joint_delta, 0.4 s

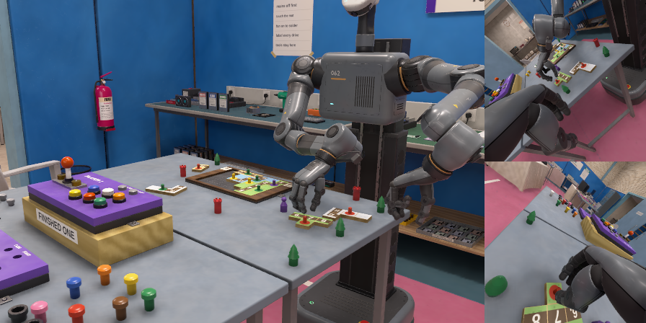R joints 41 -1 -59 78 -5 -98 89, 556 96 60, 4 -2 -100, 91 -41 5, 19, tips 17 29 123, 25 64 124, 6 65 124, -13 40 66. L joints 70 64 -78 52 136 -86 -104, 592 397 120, 0 -1 -100, 17 99 -1, 34, tips 17 -21 123, 26 -72 125, 6 -72 125, -13 -40 66. Torso joints 644. Base. Camera 1618 742 511, -74 -62 -25, -64 77 0

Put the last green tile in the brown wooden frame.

R486509494487495528506499t500501500i500499500m500499500r500500500 L500500500499500499499501t500500500i500500500m500500500r500500499 B500500500
